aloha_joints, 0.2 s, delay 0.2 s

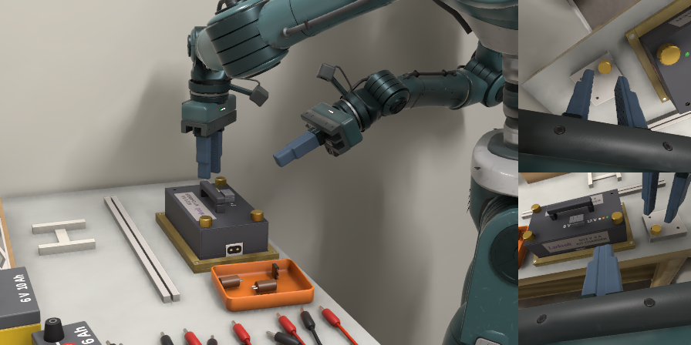R joints 7 30 -60 119 -9 -38 33, 363 27 104, 63 62 -46, 70 -71 1, 0. L joints 63 12 -84 70 -115 81 57, 494 26 66, 1 -2 -100, 4 100 -2, 26. Torso joints 511. Base. Camera -40 1138 451, 35 -89 -30, -93 -38 3
[1.096, 0.207, -1.460, 1.226, -2.008, 1.406, 0.989, 0.24, 0.126, 0.527, -1.048, 2.073, -0.148, -0.664, 0.574, 0.00, 0.511, 0.000, 0.000, 0.000]

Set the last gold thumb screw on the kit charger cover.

[1.023, 0.190, -1.379, 1.200, -2.098, 1.426, 1.734, 0.24, 0.126, 0.527, -1.048, 2.073, -0.149, -0.663, 0.574, 0.00, 0.511, 0.000, 0.000, 0.000]
